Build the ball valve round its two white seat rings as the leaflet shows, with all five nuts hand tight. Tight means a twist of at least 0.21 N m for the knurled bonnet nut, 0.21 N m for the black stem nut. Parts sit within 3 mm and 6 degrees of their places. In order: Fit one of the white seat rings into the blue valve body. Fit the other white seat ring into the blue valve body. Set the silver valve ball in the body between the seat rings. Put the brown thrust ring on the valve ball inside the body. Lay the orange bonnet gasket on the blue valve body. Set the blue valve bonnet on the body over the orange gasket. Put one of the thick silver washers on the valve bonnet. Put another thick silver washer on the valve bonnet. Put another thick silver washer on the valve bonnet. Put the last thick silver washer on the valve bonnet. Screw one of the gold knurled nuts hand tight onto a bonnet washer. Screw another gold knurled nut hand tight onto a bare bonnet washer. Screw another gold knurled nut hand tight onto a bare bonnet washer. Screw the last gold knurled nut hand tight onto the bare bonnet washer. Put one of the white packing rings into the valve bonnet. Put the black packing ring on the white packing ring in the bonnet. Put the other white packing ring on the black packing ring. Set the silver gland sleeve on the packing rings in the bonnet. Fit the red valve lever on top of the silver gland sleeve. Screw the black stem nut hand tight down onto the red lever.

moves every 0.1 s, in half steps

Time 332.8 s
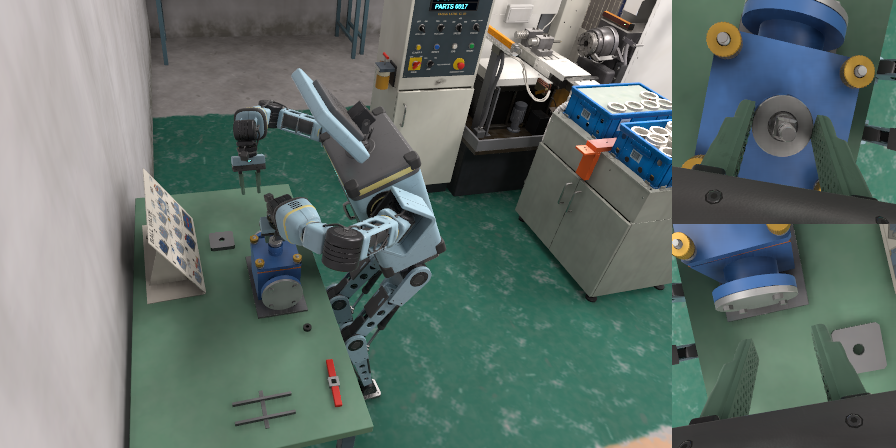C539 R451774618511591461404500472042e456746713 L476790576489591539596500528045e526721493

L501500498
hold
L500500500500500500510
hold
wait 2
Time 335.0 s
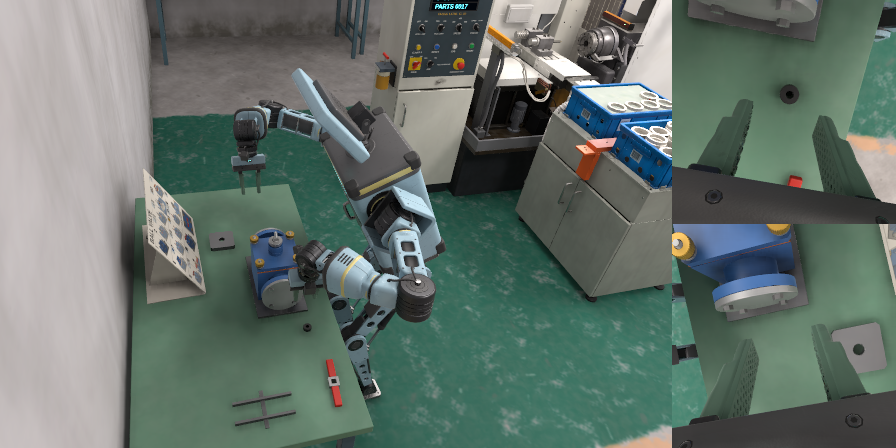C539 R451774618511591461404500472042e456746713 L505803522495598518597501523048e577745476

L547548412490502499500
L547550412489502496500
L547550412489502496500
L545548411489502496500
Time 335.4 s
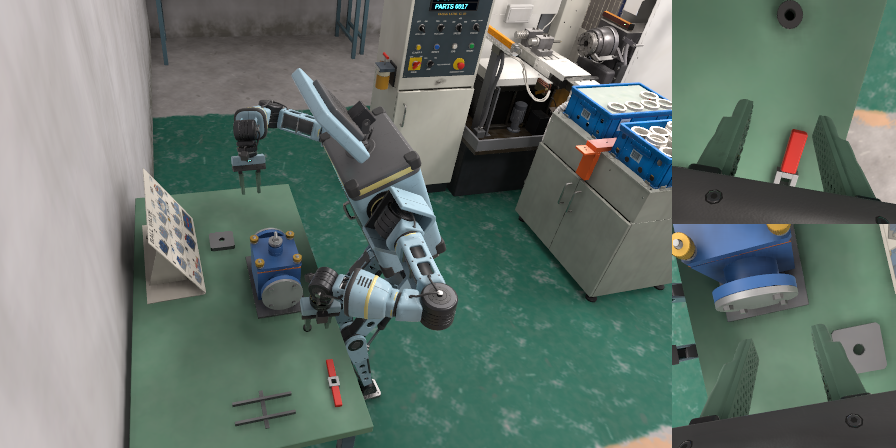C539 R451774618511591461404500472042e456746713 L516814502497599511598501522048e593754479

L547548412489502496500
L546548414489502496500
L544548415488502498500e538518518
L542544421490502499500e531516516
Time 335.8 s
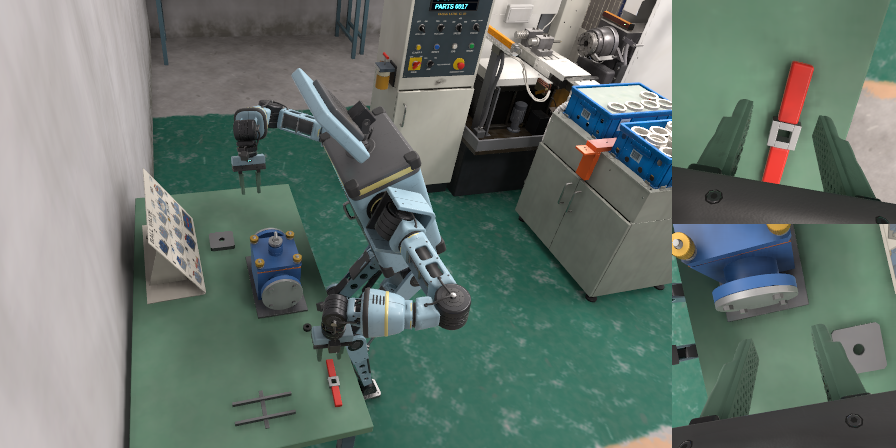C539 R451774618511591461404500472042e456746713 L526825483499600504598500520048e603758483

L531532443492502498500e518510510
L515514473e507506504
Le502500501
hold
